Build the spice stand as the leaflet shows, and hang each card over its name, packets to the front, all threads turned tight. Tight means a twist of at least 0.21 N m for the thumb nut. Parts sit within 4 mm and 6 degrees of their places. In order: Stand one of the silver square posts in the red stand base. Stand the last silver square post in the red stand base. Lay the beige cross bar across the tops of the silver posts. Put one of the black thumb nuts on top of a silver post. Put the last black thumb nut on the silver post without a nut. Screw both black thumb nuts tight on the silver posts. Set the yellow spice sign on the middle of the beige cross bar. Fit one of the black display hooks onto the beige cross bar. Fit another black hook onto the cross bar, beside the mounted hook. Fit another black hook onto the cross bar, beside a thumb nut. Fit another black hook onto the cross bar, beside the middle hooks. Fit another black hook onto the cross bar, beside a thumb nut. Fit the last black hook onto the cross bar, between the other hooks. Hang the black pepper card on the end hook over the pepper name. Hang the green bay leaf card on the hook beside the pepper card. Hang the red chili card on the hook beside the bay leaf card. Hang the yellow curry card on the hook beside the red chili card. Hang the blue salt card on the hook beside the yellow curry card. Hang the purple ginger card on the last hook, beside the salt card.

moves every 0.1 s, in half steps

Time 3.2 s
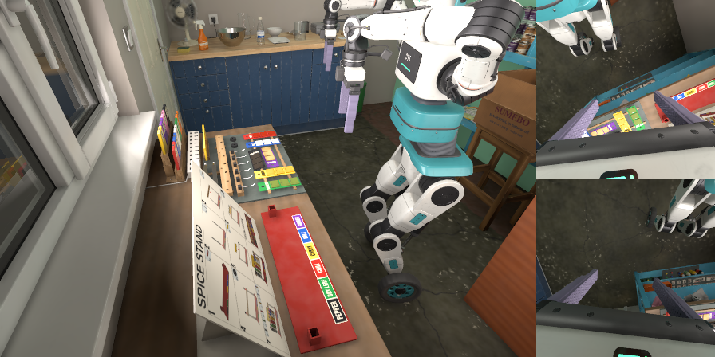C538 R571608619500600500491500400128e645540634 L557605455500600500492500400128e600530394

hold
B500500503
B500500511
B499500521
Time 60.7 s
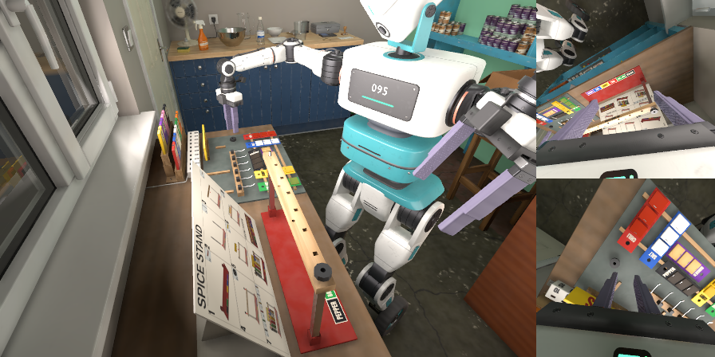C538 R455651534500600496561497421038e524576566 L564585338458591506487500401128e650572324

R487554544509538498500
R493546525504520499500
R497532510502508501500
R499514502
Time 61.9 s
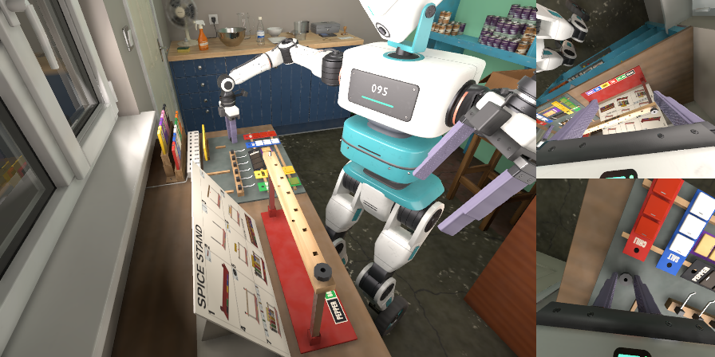C538 R453666541500600500545500411038e520575565 L564585338458591506487500401128e650572324

hold
R500500500
R500500500500500500462
hold
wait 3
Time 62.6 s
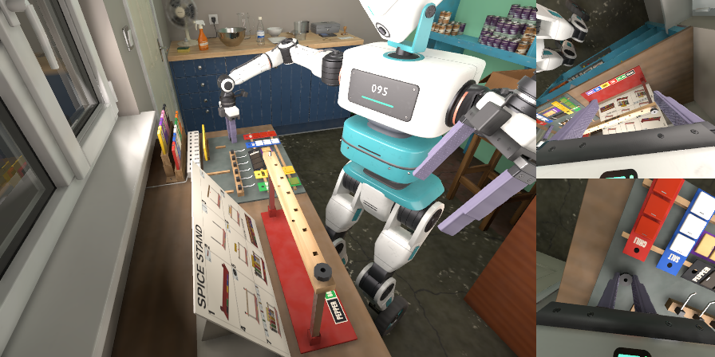C538 R453666541500600500545500411028e520575565 L564585338458591506487500401128e650572324

hold
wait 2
R501474496500496500500 L488500499502492499460
R501448488500488500500 L475500499507482496460
R504436474500472500500 L461500497511472491460
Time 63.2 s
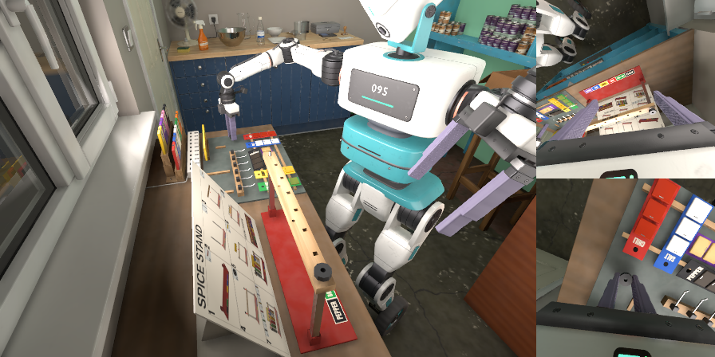C538 R453662540500600500547500412028e521575565 L563585337459591505491502400128e646572323

R508434459500456500500 L449500495514462487500e431488486
R510426445500442500500 L438502492517452486500e426474491
R514420439500436500500e489506495 L434502489517446484500e432460497
R515420434501434498500e482506490 L434502483517442484460e437454502
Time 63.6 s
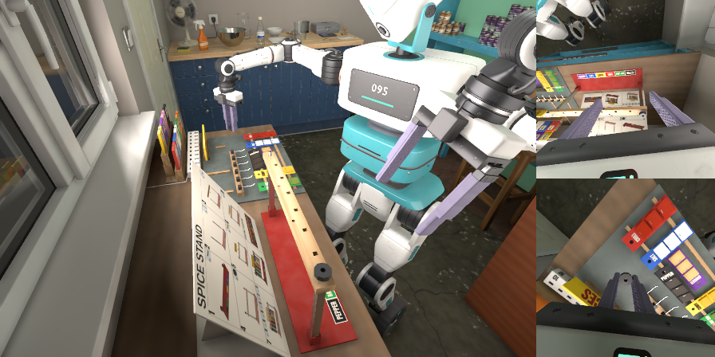C538 R455647531499600500575501434028e521575565 L551585336467594504523513403109e630566321

R516424432501432498500e474502488 L438502477515440486460e439452507
R518430430501432498500 L441504474513440485460e436458510
R521436429498432499500 L443504475513440485478e437458515
R520440427498432499500 L444508471510438486500e439466517
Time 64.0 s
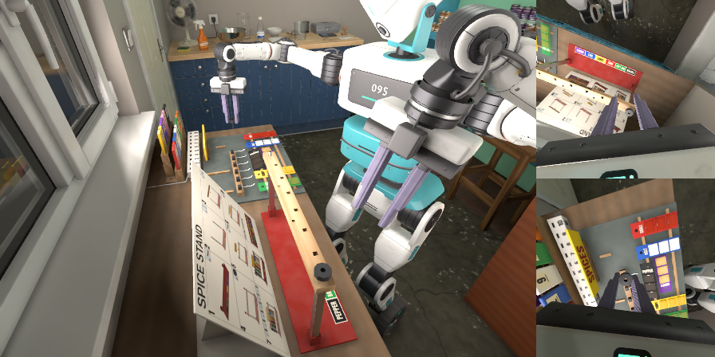C538 R459629514499600500599501486028e515575562 L536586331480598503569516429038e616557323

R522442427501434498500 L447508468508438486500e434476520
R524446426501434498500 L449512466506438485500
R525450424500432500500 L451516467506438487500
R525454422498432499500 L455520468503440488500
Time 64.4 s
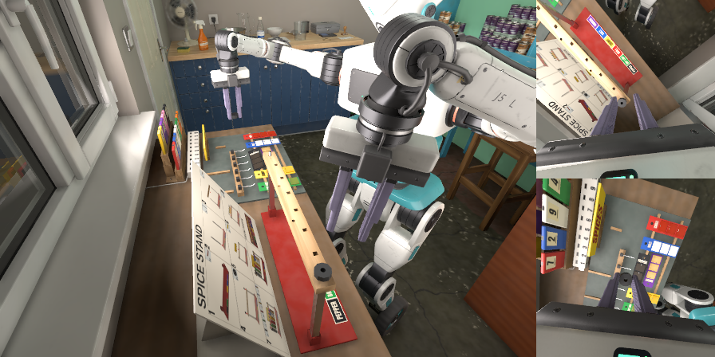C538 R464617497499600500593500537028e505573555 L525589324490600502595510470038e600552329

R527456422499434498500 L459526469501444488500
R527458422501434498500 L466536473500452487500
R528462421500432500500 L477544481498460491500
R530466419498432499500 L487546488499476496500
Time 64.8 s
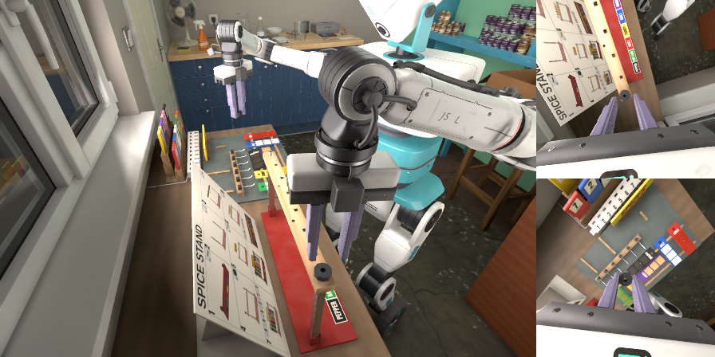C538 R470608480500600501563500578028e494570544 L518596318499600500600501507038e587553335

R533466418498434499500e459472440 L495542494498490499500
R531470417500434500500 L498524499
R531474417500434500500 L500508500500500500500
R533478416498432499500e473462436 L500500500
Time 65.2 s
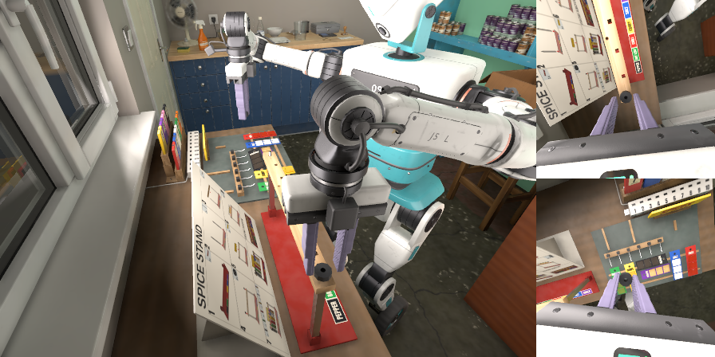C538 R477601462500600501516499599028e485564530 L517602317500600500599500512038e587556334

R533480416498432499500e481450436
R536480415498434499500e486448433
R536486413498434499500e487458425
R536490413498432499500e492462422
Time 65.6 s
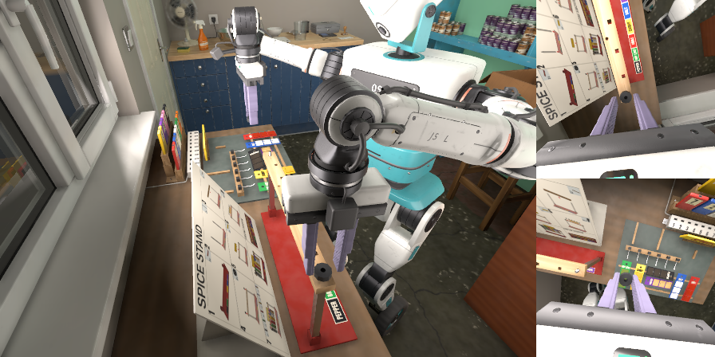C538 R485597443500600500466500594028e482554514 L517602317500600500599500511038e587556334

R536494413498432499500e496466422
R536498413498434499500e497476418
R535504417500438500500
R530514426498446499500
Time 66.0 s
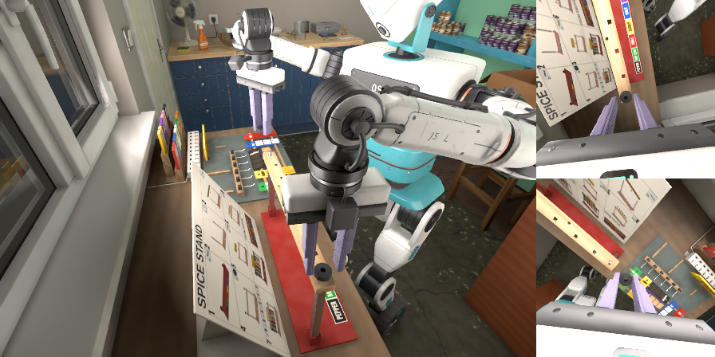C538 R493596425500600501425499566028e481548496 L517601317500600500599500511038e587556334

R524522438498456499500
R515532463498474499500
R507538483498488499500
R501526496
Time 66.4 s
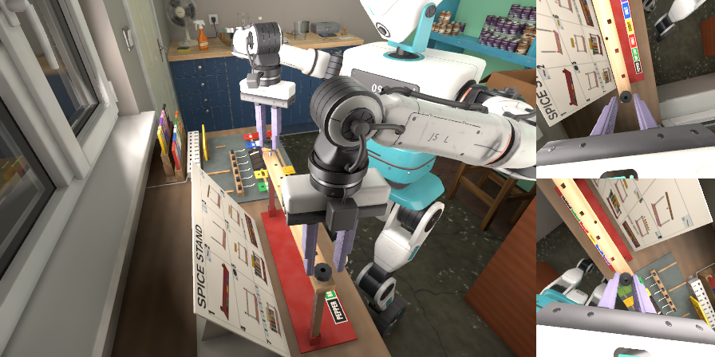C538 R496603415500600500412500547028e480552487 L517602317500600500599500511038e587556334

hold
R500500500
hold
L500502500
R501502502499500502500 L500512500
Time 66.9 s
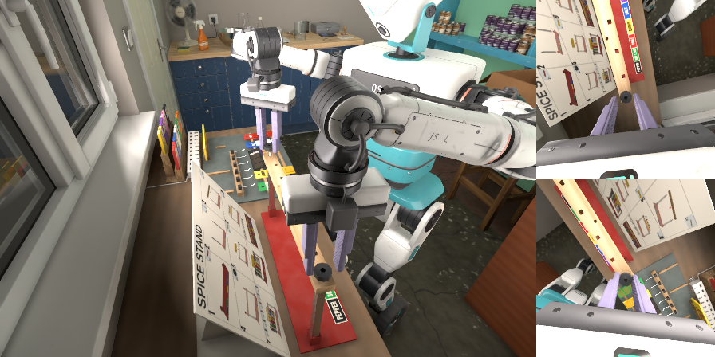C538 R496604415500600500412501547028e480552487 L517602317500600500599500511038e587556334

R503502503 L502522501500498500500
R502504501 L502524501e512506493
R500504500 L501520502
R500508500e502494501 L502512501501500502500
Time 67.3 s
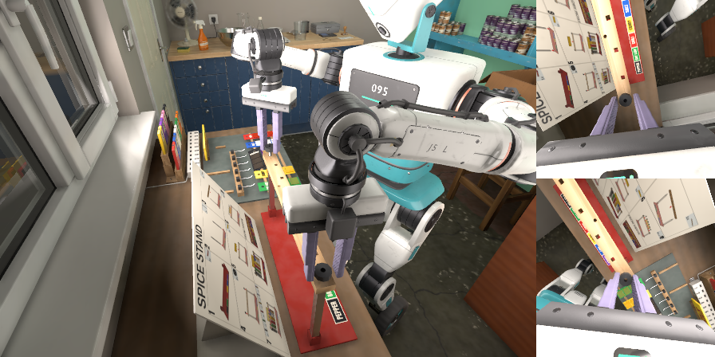C538 R497605416500600499412500547028e480553487 L517606318500600500599500512038e589558332

R500512500e500500500 L500504500
R500512500e499506498
R500510500e499506498
R500506500500500500500
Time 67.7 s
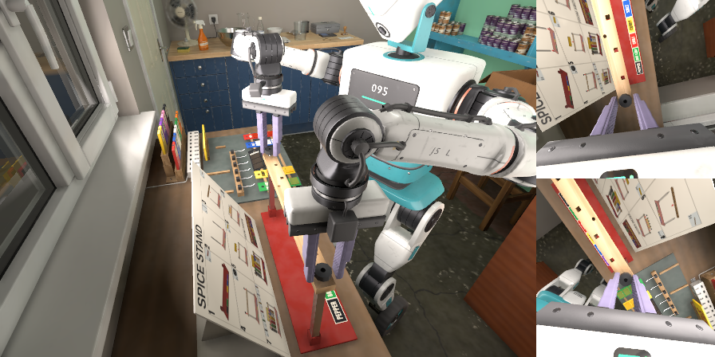C538 R497607416500600500412500547028e480553488 L517607318499600500599501512038e590558332

hold
L500500500500500500462
hold
hold
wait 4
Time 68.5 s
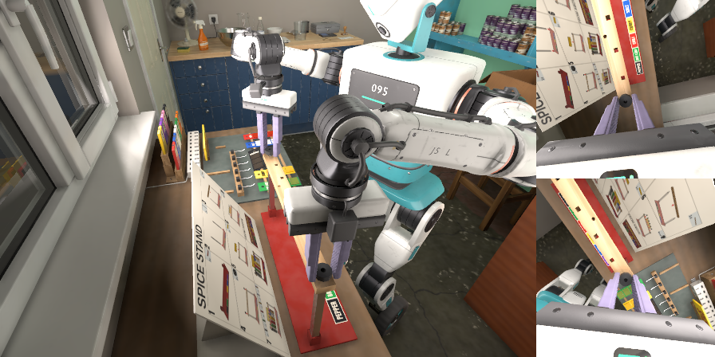C538 R497607416499600500412500547028e480553488 L517607318499600500599501512030e590558332

hold
hold
hold
R500502500500548500500 L500500500501540498500
R500502500500598500500e505482504 L500500500501582498500
